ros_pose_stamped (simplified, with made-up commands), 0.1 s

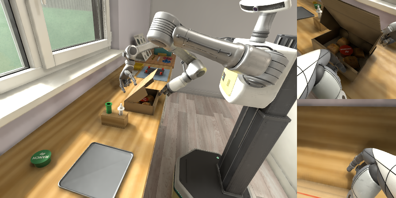R 674 -17 60, -54 55 -64, 73 -8 -68, 55, tips 11 1 134, 16 99 135, 7 47 80, -11 44 71. L 440 -38 67, 37 -56 -74, -59 -76 27, 53, tips 11 -4 134, 16 -99 135, 6 -47 81, -11 -43 71. Base. Camera 400 825 468, 15 -86 -48, -98 -21 7
right_pose: {position: {x: 0.6737, y: -0.0174, z: 0.0599}, orientation: {x: -0.731, y: -0.533, z: 0.062, w: 0.421}}
right_gripper: {position: 0.0551}
right_thumb: {thumb_x: 0.0105, thumb_y: 0.0012, thumb_z: 0.1337}
right_index: {index_x: 0.0163, index_y: 0.0985, index_z: 0.1350}
right_middle: {middle_x: 0.0071, middle_y: 0.0466, middle_z: 0.0796}
right_ring: {ring_x: -0.0108, ring_y: 0.0436, ring_z: 0.0710}
left_pose: {position: {x: 0.4399, y: -0.0382, z: 0.0672}, orientation: {x: 0.897, y: -0.259, z: 0.275, w: 0.230}}
left_gripper: {position: 0.0526}
left_thumb: {thumb_x: 0.0109, thumb_y: -0.0041, thumb_z: 0.1342}
left_index: {index_x: 0.0165, index_y: -0.0990, index_z: 0.1353}
left_middle: {middle_x: 0.0062, middle_y: -0.0468, middle_z: 0.0806}
left_ring: {ring_x: -0.0108, ring_y: -0.0430, ring_z: 0.0713}
base: {forward: 0.0000, left: 0.0000, turn_left: 0.000}

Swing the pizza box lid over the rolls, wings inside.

right_pose: {position: {x: 0.6663, y: -0.0154, z: 0.0582}, orientation: {x: -0.718, y: -0.547, z: 0.091, w: 0.419}}
right_gripper: {position: 0.0574}
right_thumb: {thumb_x: 0.0105, thumb_y: -0.0007, thumb_z: 0.1327}
right_index: {index_x: 0.0163, index_y: 0.0984, index_z: 0.1350}
right_middle: {middle_x: 0.0071, middle_y: 0.0466, middle_z: 0.0797}
right_ring: {ring_x: -0.0108, ring_y: 0.0437, ring_z: 0.0709}
left_pose: {position: {x: 0.4425, y: -0.0407, z: 0.0675}, orientation: {x: 0.901, y: -0.245, z: 0.280, w: 0.225}}
left_gripper: {position: 0.0543}
left_thumb: {thumb_x: 0.0106, thumb_y: -0.0041, thumb_z: 0.1341}
left_index: {index_x: 0.0183, index_y: -0.1022, index_z: 0.1348}
left_middle: {middle_x: 0.0062, middle_y: -0.0468, middle_z: 0.0799}
left_ring: {ring_x: -0.0108, ring_y: -0.0433, ring_z: 0.0711}
base: {forward: 0.0001, left: 0.0000, turn_left: 0.000}
